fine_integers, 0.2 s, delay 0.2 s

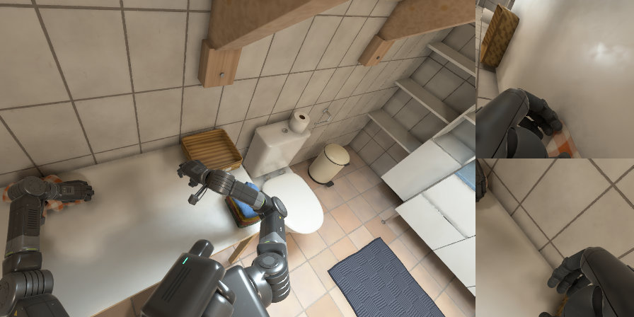R 483 -168 193, 27 1 -96, 90 34 26, 32, tips 15 23 124, 21 71 126, 4 71 125, -13 72 122, -28 74 109. L 646 213 17, 31 0 -95, 14 99 5, 29, tips 15 -25 124, 21 -68 125, 4 -70 125, -13 -70 122, -28 -72 109. Base. Camera 32 69 994, 45 -46 -76, -48 -85 23
48333,-16823,19265,16677,23865,2475,3247,1467,2312,12412,2099,7056,12558,376,7062,12510,-1275,7188,12205,-2758,7364,10933,64623,21268,1738,2035,28168,335,2919,1500,-2468,12399,2093,-6776,12474,414,-6997,12521,-1284,-7014,12181,-2792,-7213,10939,0,0,0

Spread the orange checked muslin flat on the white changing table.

48350,-16815,19255,16675,23864,2475,3214,1489,2338,12418,2097,7060,12556,379,7066,12507,-1273,7192,12202,-2747,7300,10933,64699,21350,1188,2410,28192,-1589,3238,1501,-2411,12407,2133,-7350,12569,418,-6948,12541,-1282,-6931,12178,-2788,-7231,10940,5,3,-2
